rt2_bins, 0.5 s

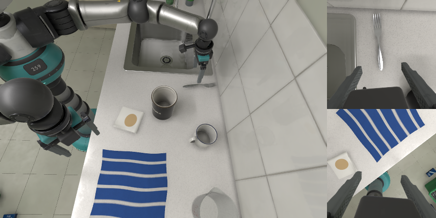R 454 -25 238, 0 0 -100, 0 -100 0, 80. L 462 521 120, 5 9 -99, 80 -60 -1, 80. Camera 687 26 698, -29 37 -88, 69 72 7

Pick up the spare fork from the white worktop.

0 128 128 120 128 128 128 0 128 128 120 128 128 128 0
